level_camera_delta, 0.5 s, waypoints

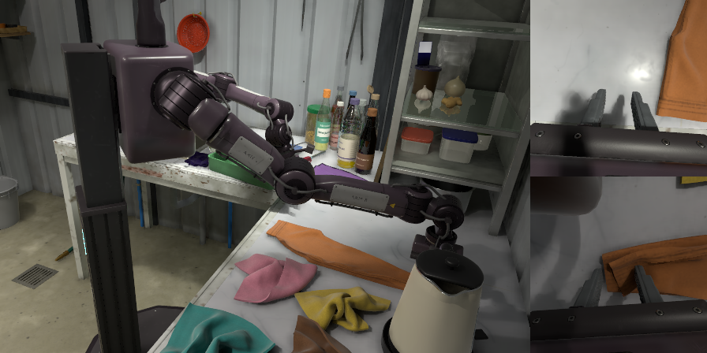R 443 660 828, 0 100 0, -90 0 44, 43. L 133 608 1183, 34 93 -15, -39 -1 -92, 34. Camera 676, 2 42 91, 100 -5 0

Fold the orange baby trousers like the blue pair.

R494503502500499500494 L500500500
